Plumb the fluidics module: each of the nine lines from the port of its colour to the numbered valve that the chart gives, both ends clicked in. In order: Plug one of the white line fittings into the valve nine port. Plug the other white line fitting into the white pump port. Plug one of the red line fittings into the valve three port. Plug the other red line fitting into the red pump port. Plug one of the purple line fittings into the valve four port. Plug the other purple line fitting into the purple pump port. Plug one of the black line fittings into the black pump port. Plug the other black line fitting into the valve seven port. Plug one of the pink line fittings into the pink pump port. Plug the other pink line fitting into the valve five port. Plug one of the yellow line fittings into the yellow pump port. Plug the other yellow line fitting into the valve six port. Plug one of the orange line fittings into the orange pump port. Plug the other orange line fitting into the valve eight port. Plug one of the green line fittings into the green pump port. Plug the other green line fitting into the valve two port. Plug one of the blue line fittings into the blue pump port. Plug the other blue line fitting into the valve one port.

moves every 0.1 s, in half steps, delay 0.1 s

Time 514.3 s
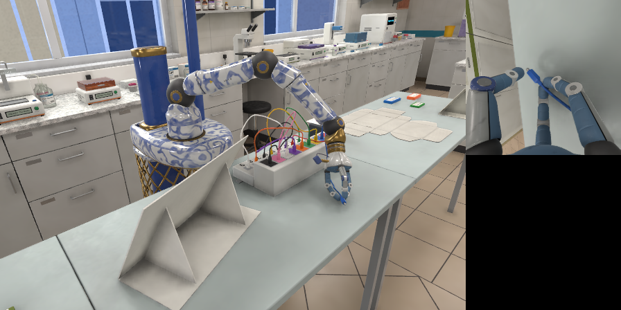C526 R582645463496572431504569572024t500456647i507504646m493504646e525545522

hold
R500500500
hold
Rt500509500
Rt500504503
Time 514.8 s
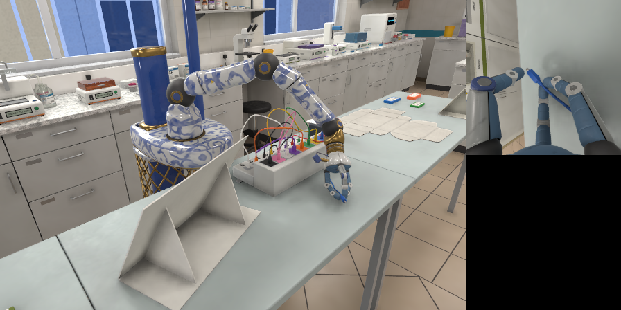C526 R582644463495568427503573568024t500457647i507504646m493504646e527547526

Rt500504502
Rt500504502
Rt500507501
Rt500507501
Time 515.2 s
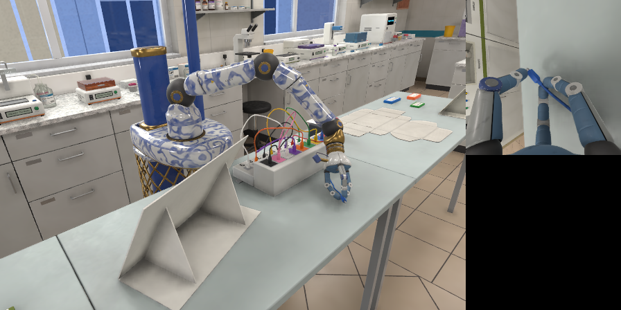C526 R582644463495568427503573568020t500463649i507504646m493504646e527547526

Rt500508500
Rt500510499
Rt500510499
Rt500510498
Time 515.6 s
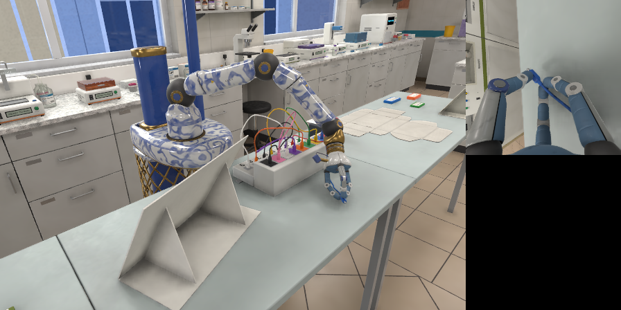C526 R582644463495568427503573568013t500473649i507504646m493504646e527547526

Rt500510498
Rt500510498
Rt500509498m500500501
hold
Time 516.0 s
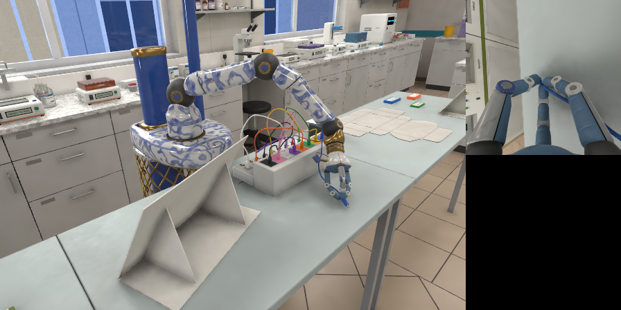C526 R582644463495568427503573568005t500485647i507504646m493504646e527547526

R500494500t500506498m500498500
R500488500t500506497i499498500m501497499e495490493
R500476502503504496500t500506497i499496500m502496498
R500462502504508491500i499495500m503494497
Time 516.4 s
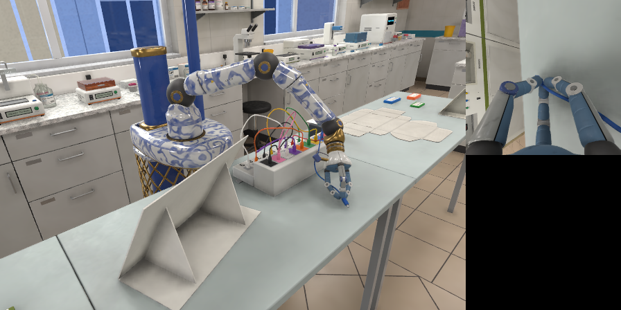C526 R582643464495568427503573568004t500489647i507505647m492505648e526546525

R499442506508516481500t500504497i498494499
R500422510513524474500
R498404520519536465500
R498394530523546458500
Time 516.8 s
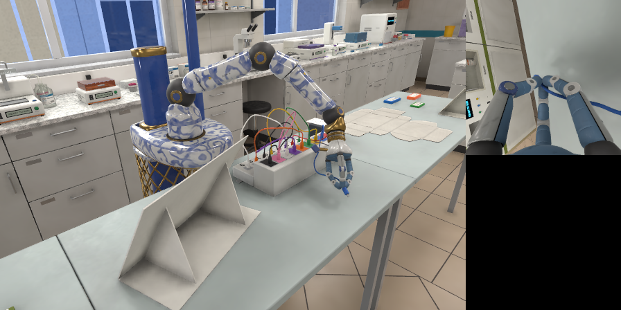C526 R582632465496572431520568571003t500488646i508502648m492504647e522536524

R497392546525554456500
R496390558527558457500
R498396571529562459500
R496404581528564461500
